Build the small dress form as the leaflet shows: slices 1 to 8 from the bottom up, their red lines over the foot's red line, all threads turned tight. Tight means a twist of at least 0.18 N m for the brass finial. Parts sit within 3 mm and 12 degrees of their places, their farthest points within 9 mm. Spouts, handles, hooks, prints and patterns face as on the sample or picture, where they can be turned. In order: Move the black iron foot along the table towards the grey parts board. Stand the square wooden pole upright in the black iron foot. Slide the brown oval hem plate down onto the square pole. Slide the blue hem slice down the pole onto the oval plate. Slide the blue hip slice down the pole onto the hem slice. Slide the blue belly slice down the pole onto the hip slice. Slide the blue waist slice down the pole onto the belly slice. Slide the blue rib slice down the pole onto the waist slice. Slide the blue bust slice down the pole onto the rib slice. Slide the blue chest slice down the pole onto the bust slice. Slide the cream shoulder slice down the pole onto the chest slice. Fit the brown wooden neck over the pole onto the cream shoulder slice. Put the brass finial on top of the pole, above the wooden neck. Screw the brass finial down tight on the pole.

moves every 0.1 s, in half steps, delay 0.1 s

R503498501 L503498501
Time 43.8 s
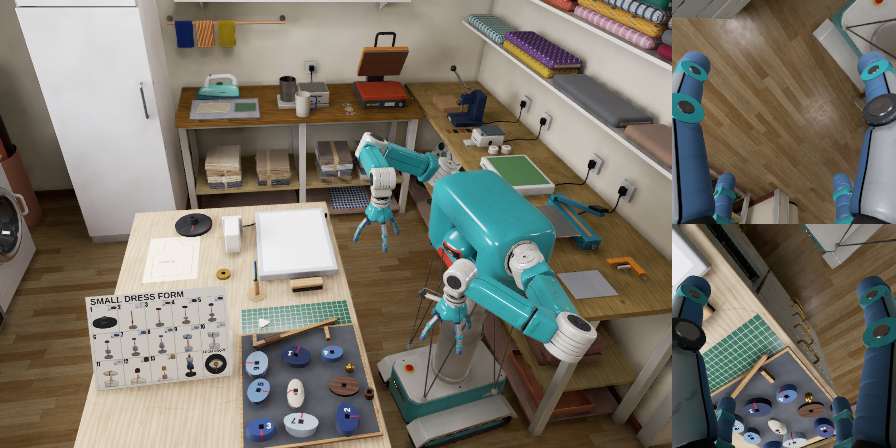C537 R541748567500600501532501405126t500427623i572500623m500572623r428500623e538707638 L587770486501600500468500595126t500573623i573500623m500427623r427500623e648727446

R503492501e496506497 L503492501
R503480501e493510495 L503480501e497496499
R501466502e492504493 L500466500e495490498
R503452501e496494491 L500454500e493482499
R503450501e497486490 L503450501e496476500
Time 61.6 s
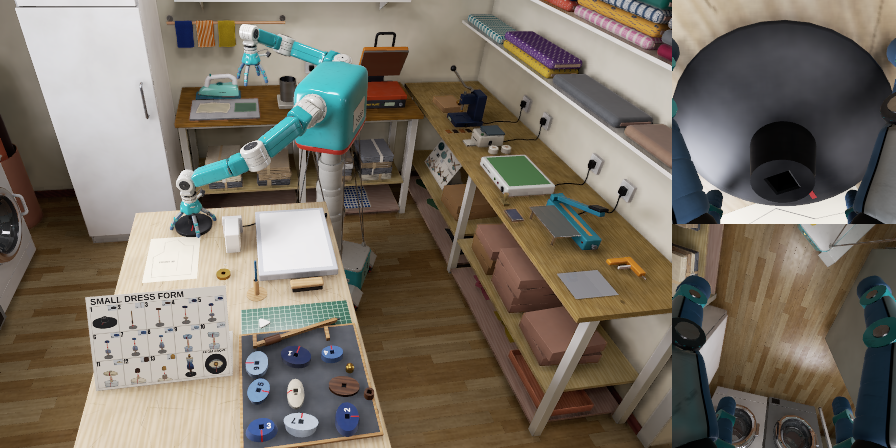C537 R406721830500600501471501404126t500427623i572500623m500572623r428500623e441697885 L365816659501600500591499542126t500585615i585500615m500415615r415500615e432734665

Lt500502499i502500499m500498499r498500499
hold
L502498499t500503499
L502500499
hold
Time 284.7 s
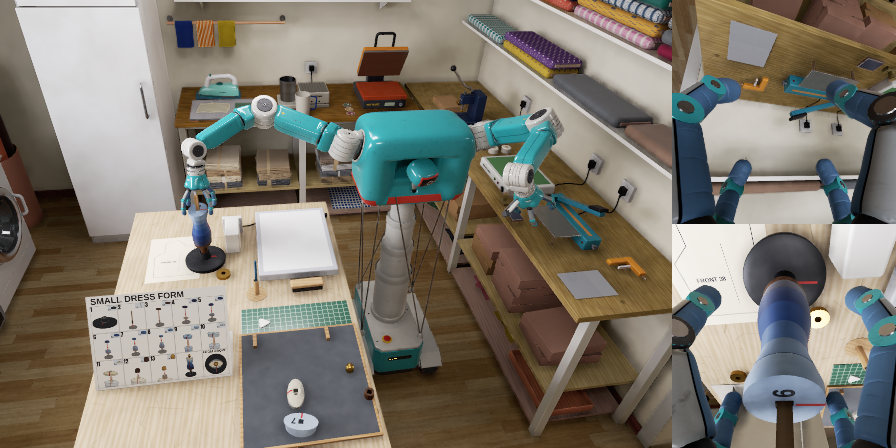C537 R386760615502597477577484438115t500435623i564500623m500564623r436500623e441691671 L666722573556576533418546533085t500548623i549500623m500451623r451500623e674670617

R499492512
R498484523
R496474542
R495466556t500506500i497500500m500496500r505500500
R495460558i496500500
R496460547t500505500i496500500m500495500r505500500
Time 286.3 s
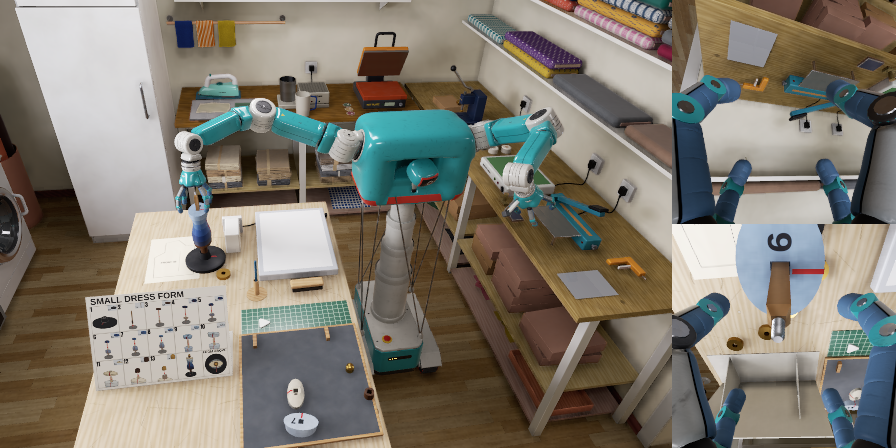C537 R390743588502597477578484440102t500442623i558500623m500557623r442500623e440690649 L666722572556576533418546533085t500548623i549500623m500451623r451500623e674670617

R531502386503494501500
R542512396503492501500
R556526412504490500500
R568538426505486502500
R581550438505482502500
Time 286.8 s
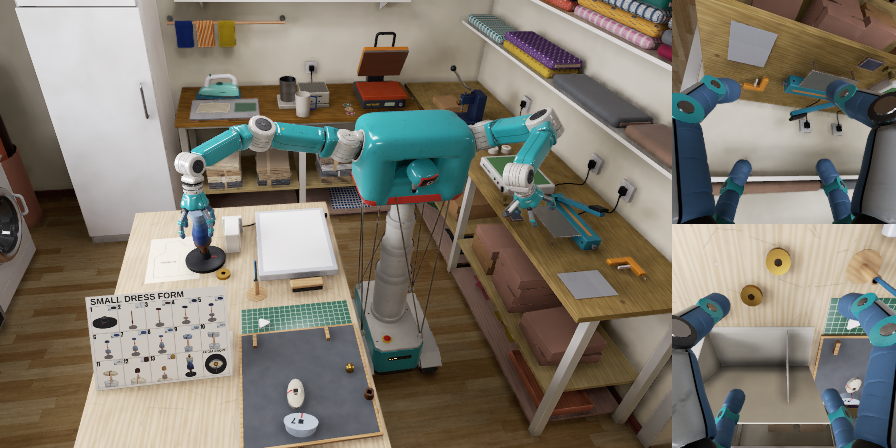C537 R401748560503598481582487445102t500442623i558500623m500558623r442500623e443694628 L666722572556576533418546533085t500548623i549500623m500451623r451500623e674670617

R590558444505480502500
R597562447508480503500
R598564449508480503500
R598566449508480503500e522514449
R598566449508480503500
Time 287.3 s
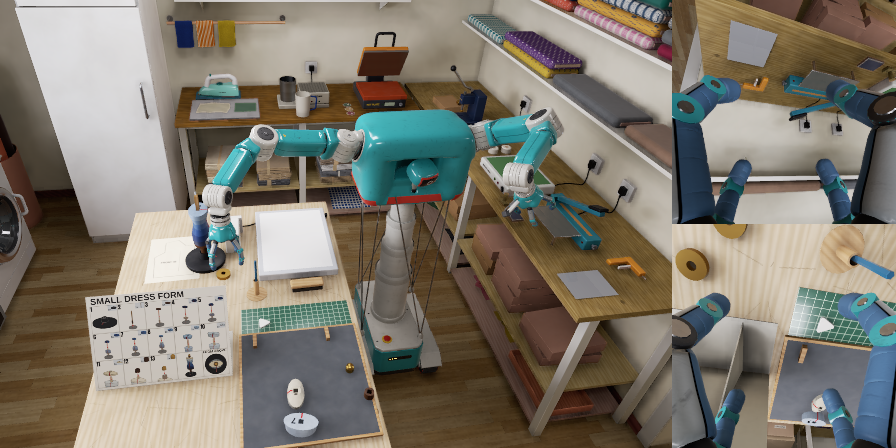C537 R426765545503599489591492460102t500442623i558500623m500558623r442500623e446698618 L666722572556576533418546533085t500548623i549500623m500451623r451500623e674670617

R598562449506478504500
R598566451506478504500
R598564449506480504500
R598564449506480504500
R594562451506480504500e564540426
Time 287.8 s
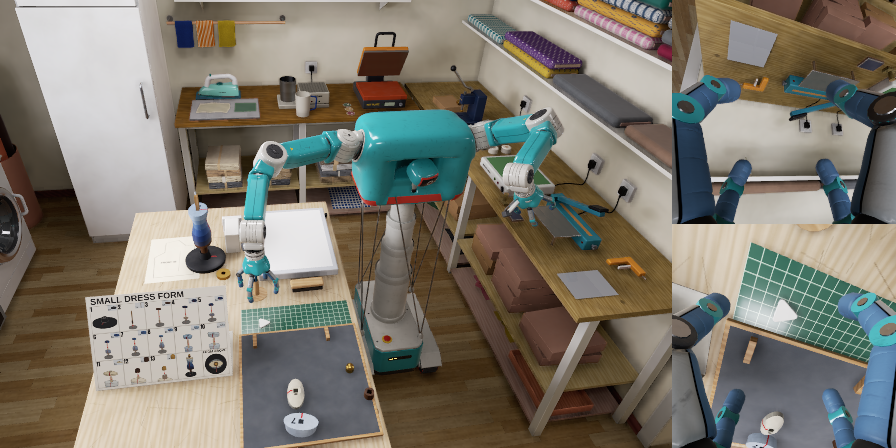C537 R452783532502600496598498478102t500442623i558500623m500558623r442500623e457707601 L666722572556576533418546533085t500548623i549500623m500451623r451500623e674670617

R585556455506482504500
R564538468504486504500
R538524483502490504500
R517510494
hold
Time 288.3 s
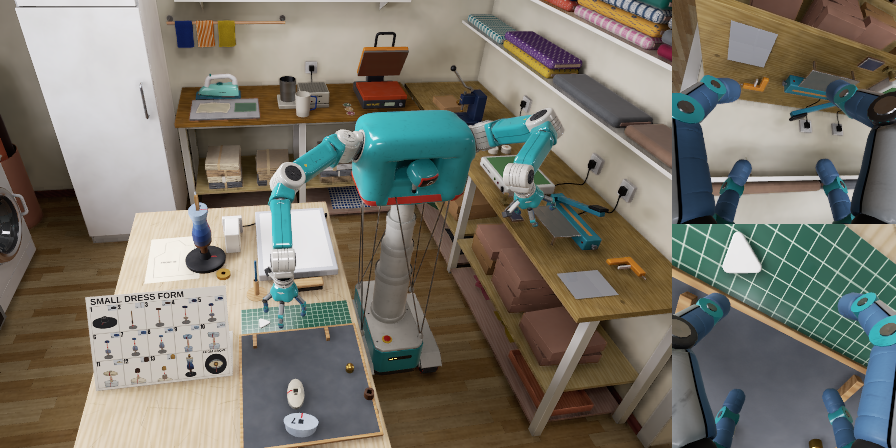C537 R470795523498600501600502492102t500442623i558500623m500558623r442500623e469714590 L666722572556576533418546533085t500548623i549500623m500451623r451500623e674670617

hold
hold
hold
hold
R499496503
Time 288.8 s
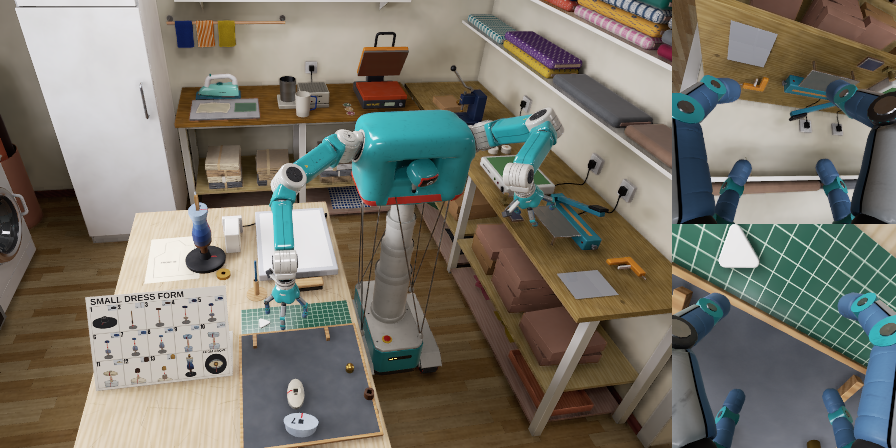C537 R470795523498600500600502492102t500442623i558500623m500558623r442500623e469714590 L666722572556576533418546533085t500548623i549500623m500451623r451500623e674670617

hold
hold
hold
B505500500
B515500500
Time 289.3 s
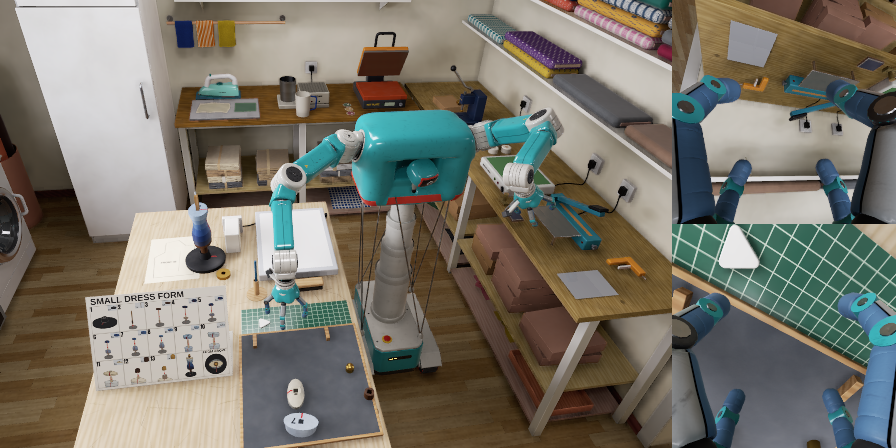C537 R470795523499600500600501492102t500442623i558500623m500558623r442500623e469714589 L666722572556576533418546533085t500548623i549500623m500451623r451500623e674670616

B526500499
B536500499
B545500499
B553500498
B560500498
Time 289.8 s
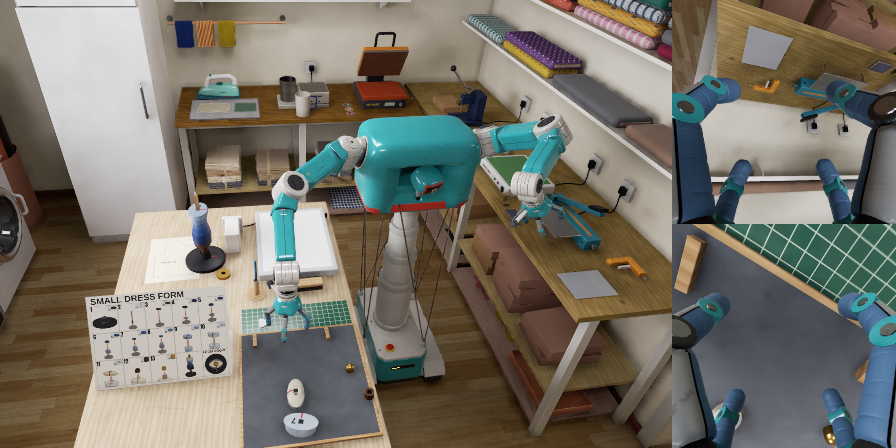C537 R473794505499600500600501492102t500442623i558500623m500558623r442500623e473714569 L669722555556576533418546533085t500548623i549500623m500451623r451500623e678670596

B565500497
B567499496
B568499497
B567499500
B565499501
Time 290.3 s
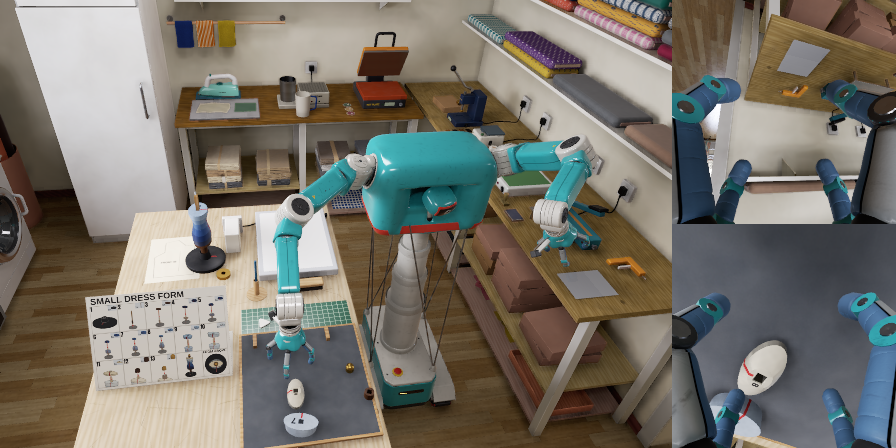C537 R478795472499600500600502491102t500442623i558500623m500558623r442500623e478714536 L674722519556576533418546534085t500548623i549500623m500451623r451500623e683670560

B560499501
B554499501
B546499502
B537499502
B526499502
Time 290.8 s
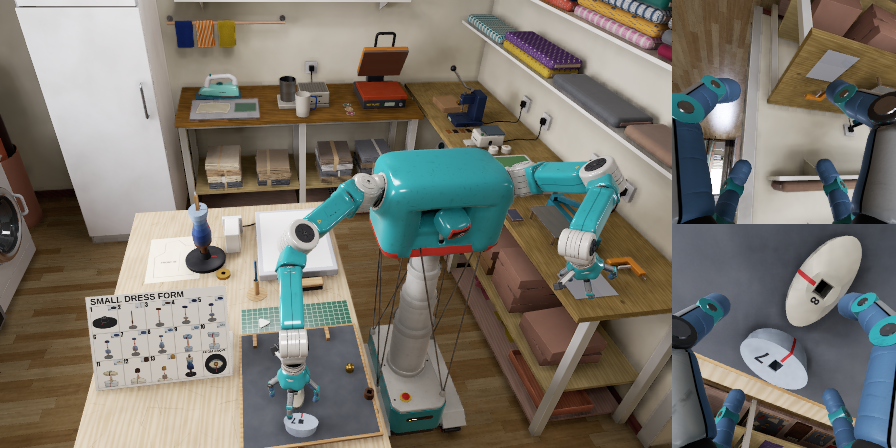C537 R482795444498600500599502490102t500442623i558500623m500558623r442500623e482714510 L679722490556576532418546535085t500548623i549500623m500451623r451500623e688670533

B516499503
hold
hold
hold
hold
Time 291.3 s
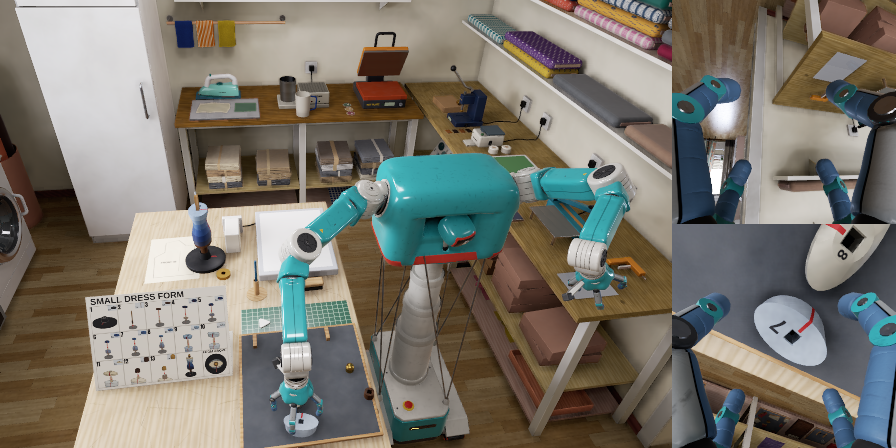C537 R484794438499600500600501491102t500442623i558500623m500558623r442500623e483714505 L680722486556576533418546534085t500548623i549500623m500451623r451500623e689670530

R500498500
hold
hold
hold
hold
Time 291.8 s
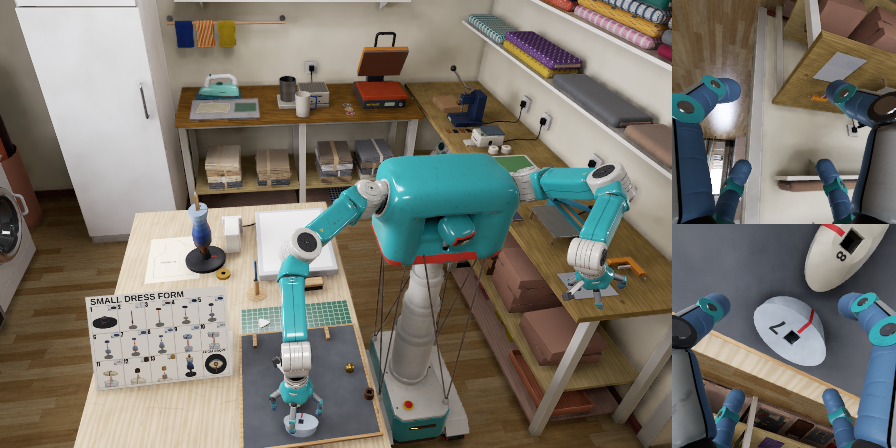C537 R484794438499600500600501491102t500442623i558500623m500558623r442500623e483714505 L680722485556576533418546534085t500548623i549500623m500451623r451500623e689670530

R505508497 B500500500
R512518496
R517534494500498500500
R518544491
R513546494499498498500
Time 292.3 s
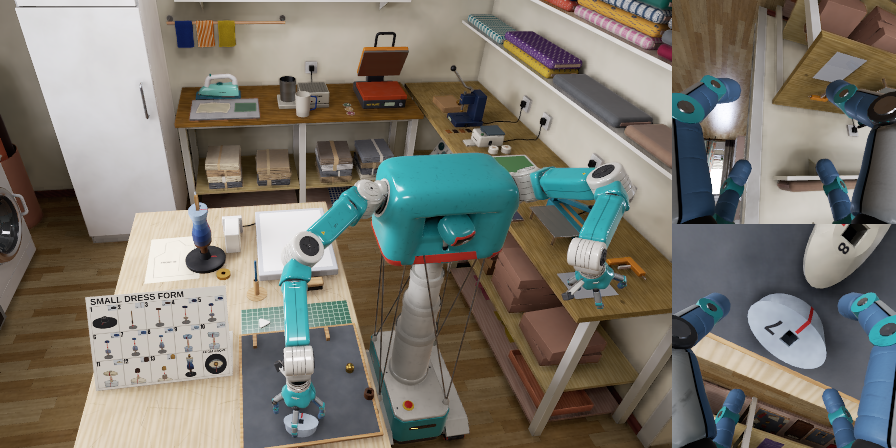C537 R486800436499600500600501492102t500442623i558500623m500558623r442500623e487719503 L680722485556576533418546534085t500548623i549500623m500451623r451500623e689670530

R506538499t500505500i495500500m500496500r505500500
R501526502500500500500t500512500i487500500m500488500r513500500
R499514503m500488500
R498504505t500508500i494500500m500495500r506500500
R496498509t500494500m500499500
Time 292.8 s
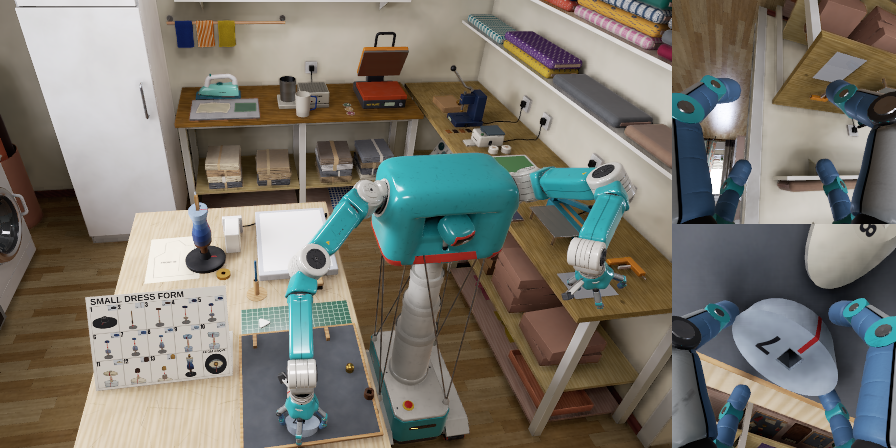C537 R487808436499600500600501492087t500450623i547500623m500551623r453500623e489724502 L680722485556576533418546534085t500548623i549500623m500451623r451500623e689670530

Rt500498500i494500500m500492500r506500500
Rt500504500i487500499m500484499r513500499
Rt500511500i482500498m500480498r518500498
Ri487500498m500484499r513500498
Rt500518498i486500497m500479497r513500497
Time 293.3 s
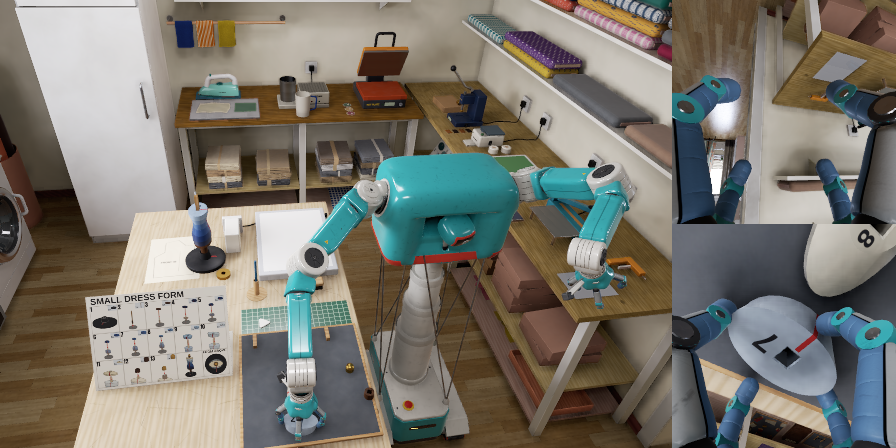C537 R487808437499600500600501492085t500447623i538500623m500546623r466500622e488724502 L680722485556576533418546534085t500548623i549500623m500451623r451500623e689670530

Rr508500498
Rt500515499i488499498r504500499
R501488502t500512500i490499499m500482498r499500501
R501474502t500510500i493499499m500485498r496500501
R499450503t500509500i495499500m499487499r495500502
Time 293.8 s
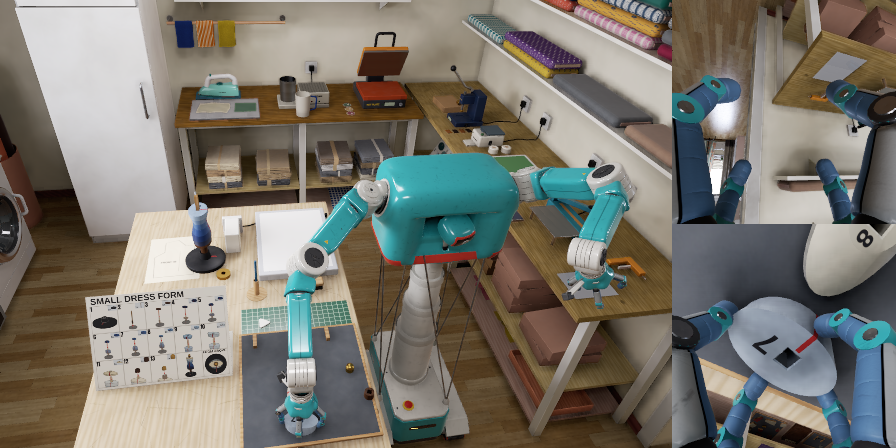C537 R487807437499600501600501492085t500449623i538500623m500547623r472500621e488722503 L680722485556576533418546534085t500548623i549500623m500451623r451500623e689670530

R496432506500502500500t500508500i496499499m499488499r495500501e479450512
R487416518500508500500i496499499m499488499e468436521
R477408534500514500500t500509500i495499499m499487499r499500500
R465404551500522500500t500510500i493499499m499485499r502500500
R456404564502528499500t500511499i491499498m499483498r504500499
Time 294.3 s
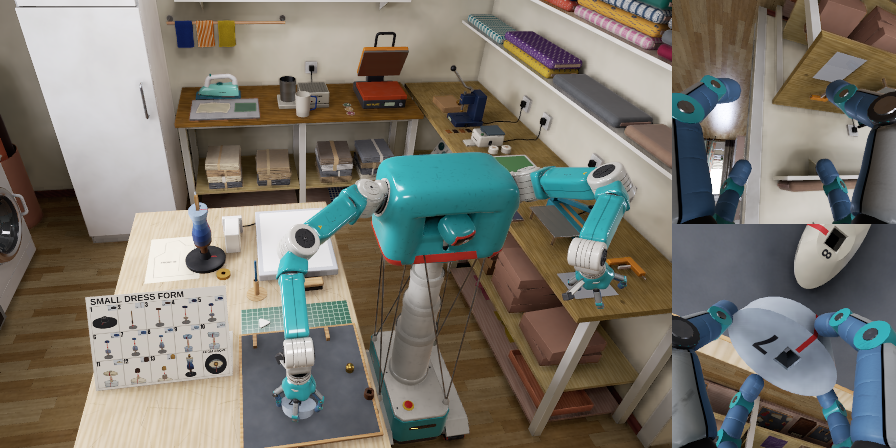C537 R484788441499600500599501485085t500448623i539500623m500547623r467500622e477706511 L680722485556576533418546534085t500548623i549500623m500451623r451500623e689670530

R452400571502532499500i491499498m499483498
R452402571500532500500t500511500i492499499m499483498
R451402571500532500500t500510500i494499499m498485498r499500500
R451402571500532500500t500509500i496499499m498487498r497500500
R452402571501532497500t500508500i497499499m498488499r496500501
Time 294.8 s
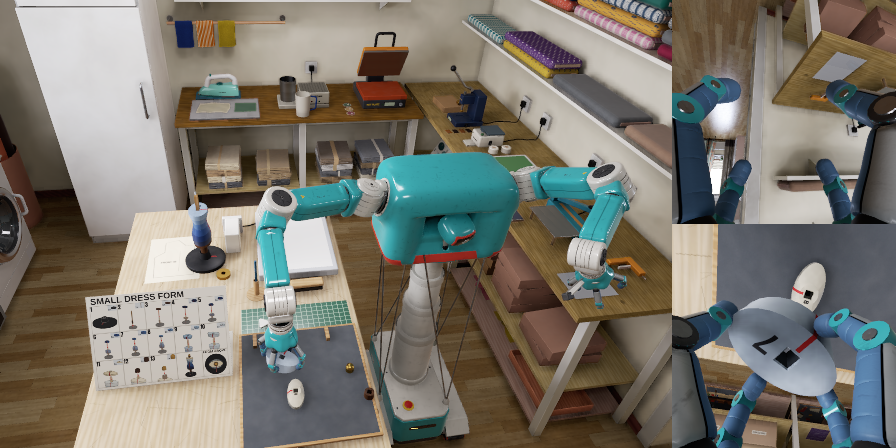C537 R471762460499600500590501456085t500448623i538500623m500547623r470500621e463693532 L680722485556576533418546534085t500548623i549500623m500451623r451500623e689670530

R451404571502532499500i497498499m498489499
R449410572500532500500i495498499m498487499r499500500
R447418578500534500500t500510500i494498499m498486499r501500500
R443426582502538499500i493498499m498485498r502500499
R439434588502540499500i493498499m498485498r502500500e485508577
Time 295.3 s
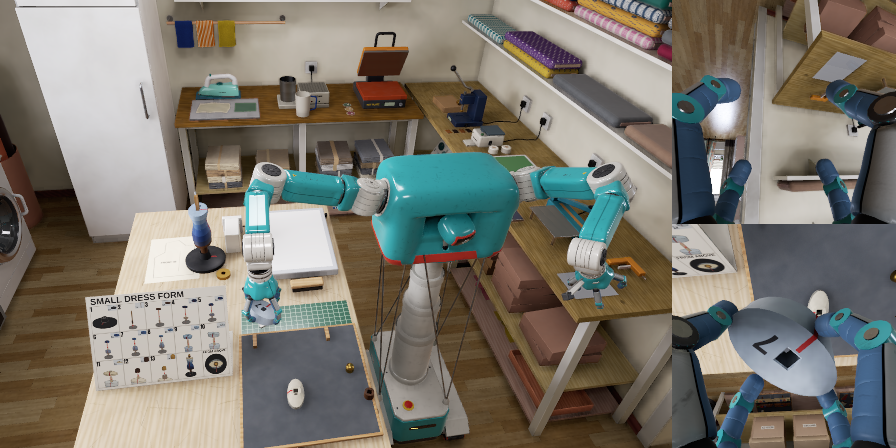C537 R457739479500600500572501431085t500449623i538500623m500547623r467500622e456689554 L680722485556576533418546534085t500548623i549500623m500451623r451500623e689670530

R435448593500542500500i494498499m498485498
R432456596500544500500i494498499m498486498
R431460599502546499500i495498499m498486498
R431464599502546499500t500509500i496498500m498487499r499500500
R432466596500544500500i497498500m498488499r498500500
